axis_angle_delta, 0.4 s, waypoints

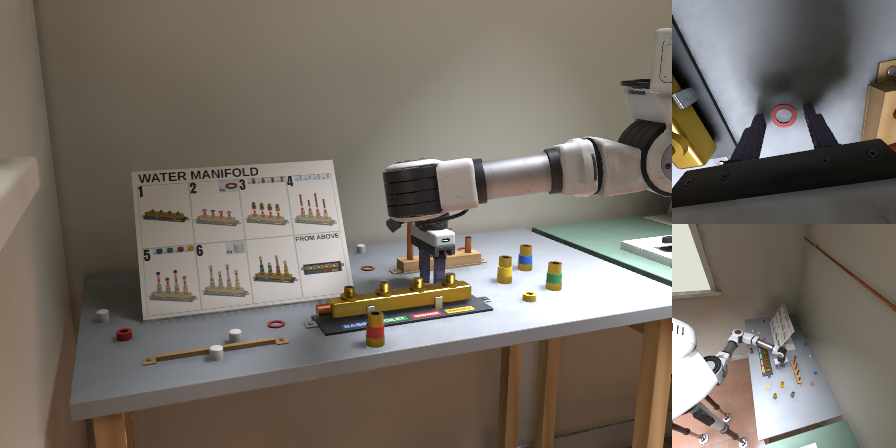R 698 -97 832, 0 0 -100, 88 -47 0, 50. Base. Camera -32 1021 1292, 65 -72 -24, -75 -66 -2

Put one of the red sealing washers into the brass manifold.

position: 0.0 0.0 0.0; gripper: 1.0
base: 0.0 0.0 0.0
